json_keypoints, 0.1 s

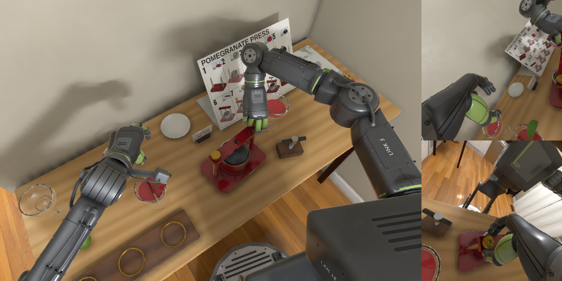R 506 -94 194, 1 4 -100, -97 23 0, 39, tips 15 20 124, 24 74 125, 6 74 125, -10 40 66, -21 39 60. L 471 263 307, 30 -10 -95, -89 32 -31, 44, tips 15 -18 124, 24 -77 125, 7 -76 125, -10 -41 66, -21 -40 59. Base. Camera 96 190 915, 48 -15 -87, -33 -94 -2
{"right": {"points": [505.4, -98.5, 314.3, 534.8, -101.0, 194.3, 477.4, -87.5, 194.4], "thumb": [15.2, 19.7, 124.2], "index": [24.0, 73.5, 125.1], "middle": [6.4, 73.7, 124.9], "ring": [-9.7, 40.3, 65.8], "little": [-21.3, 39.0, 59.7]}, "left": {"points": [434.8, 275.3, 420.9, 442.0, 272.9, 296.9, 499.1, 252.7, 317.0], "thumb": [15.0, -17.7, 124.2], "index": [24.1, -76.5, 125.1], "middle": [6.7, -76.5, 124.9], "ring": [-9.9, -40.5, 66.0], "little": [-21.1, -39.5, 59.5]}, "base": [0.0, 0.0, 0.000]}

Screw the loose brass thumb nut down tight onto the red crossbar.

{"right": {"points": [505.7, -99.1, 313.9, 535.7, -102.5, 194.1, 478.4, -89.6, 193.8], "thumb": [15.4, 19.9, 124.2], "index": [24.0, 74.2, 125.1], "middle": [5.9, 74.0, 124.8], "ring": [-9.7, 40.2, 65.6], "little": [-21.1, 39.0, 59.8]}, "left": {"points": [434.9, 273.8, 421.1, 442.0, 271.7, 297.1, 499.0, 251.4, 317.1], "thumb": [15.1, -17.7, 124.3], "index": [24.1, -76.6, 125.1], "ring": [-9.9, -40.4, 65.6], "little": [-20.8, -39.6, 59.5]}}
